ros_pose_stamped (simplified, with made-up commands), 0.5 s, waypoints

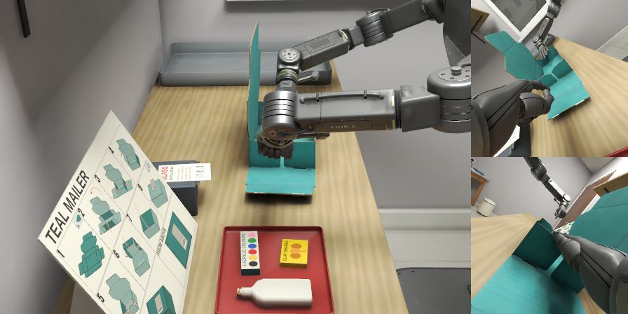R 508 -129 19, -4 48 -88, 16 87 46, 22, tips 40 89 63, 22 120 81, 3 126 89, -15 122 82, -33 102 72. L 546 321 117, 1 -9 -100, -10 99 -9, 0, tips 28 -66 79, 24 -92 102, 5 -34 54, -8 -31 49, -18 -32 46. Camera 569 1424 719, 5 -88 -46, -100 -5 -3
right_pose: {position: {x: 0.5080, y: -0.1294, z: 0.0190}, orientation: {x: -0.075, y: -0.966, z: -0.244, w: 0.040}}
right_gripper: {position: 0.0221}
right_thumb: {thumb_x: 0.0396, thumb_y: 0.0887, thumb_z: 0.0626}
right_index: {index_x: 0.0224, index_y: 0.1203, index_z: 0.0814}
right_middle: {middle_x: 0.0033, middle_y: 0.1264, middle_z: 0.0888}
right_ring: {ring_x: -0.0147, ring_y: 0.1217, ring_z: 0.0820}
right_little: {little_x: -0.0333, little_y: 0.1023, little_z: 0.0721}
left_pose: {position: {x: 0.5459, y: 0.3212, z: 0.1167}, orientation: {x: -0.053, y: 0.998, z: -0.044, w: 0.002}}
left_gripper: {position: 0.0000}
left_thumb: {thumb_x: 0.0276, thumb_y: -0.0662, thumb_z: 0.0794}
left_index: {index_x: 0.0243, index_y: -0.0923, index_z: 0.1020}
left_middle: {middle_x: 0.0045, middle_y: -0.0339, middle_z: 0.0538}
left_ring: {ring_x: -0.0083, ring_y: -0.0314, ring_z: 0.0493}
left_little: {little_x: -0.0184, little_y: -0.0317, little_z: 0.0460}

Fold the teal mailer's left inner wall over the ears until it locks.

right_pose: {position: {x: 0.5071, y: -0.1294, z: 0.0124}, orientation: {x: -0.078, y: -0.967, z: -0.239, w: 0.048}}
right_gripper: {position: 0.0235}
right_thumb: {thumb_x: 0.0413, thumb_y: 0.0876, thumb_z: 0.0637}
right_index: {index_x: 0.0224, index_y: 0.1202, index_z: 0.0815}
right_middle: {middle_x: 0.0033, middle_y: 0.1292, middle_z: 0.0849}
right_ring: {ring_x: -0.0147, ring_y: 0.1216, ring_z: 0.0820}
right_little: {little_x: -0.0347, little_y: 0.0999, little_z: 0.0747}
left_pose: {position: {x: 0.5417, y: 0.3458, z: 0.0348}, orientation: {x: -0.122, y: 0.991, z: -0.045, w: 0.004}}
left_thumb: {thumb_x: 0.0277, thumb_y: -0.0664, thumb_z: 0.0801}
left_index: {index_x: 0.0244, index_y: -0.0919, index_z: 0.1021}
left_middle: {middle_x: 0.0045, middle_y: -0.0340, middle_z: 0.0533}
left_ring: {ring_x: -0.0082, ring_y: -0.0315, ring_z: 0.0495}
left_little: {little_x: -0.0188, little_y: -0.0312, little_z: 0.0465}
